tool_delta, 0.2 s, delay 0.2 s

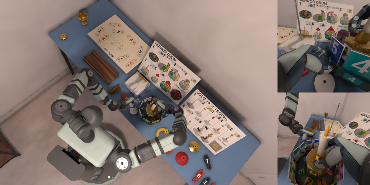R 224 1441 400, -55 82 -17, -31 0 95, 46, tips 12 10 104, 19 69 105, 5 69 105, -8 34 55. L 127 1532 445, 76 58 -30, -37 0 -93, 36, tips 13 -15 105, 20 -63 105, 5 -64 105, -8 -34 55. Base. Camera 1586, 8 94 33, 100 -9 0

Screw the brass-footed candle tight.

R500500500500500500489t500506500i500494500m500494500r500500500 L501500501500500500501t501501499i500499500m500500500r500500500 B500500500
